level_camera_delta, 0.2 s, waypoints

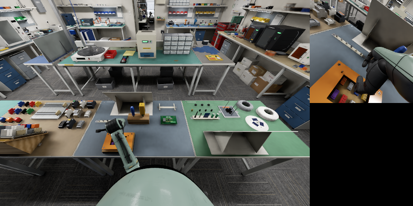R -284 730 417, -10 99 -8, -10 7 99, 21, tips 22 28 129, 22 85 130, 8 53 89, -14 49 79. Base. Head 0 45. Camera 811, 0 71 71, 100 0 0

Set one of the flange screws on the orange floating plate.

R475497536502484498501t500500500i500500500m500500500r500500500 B500500500 E500500
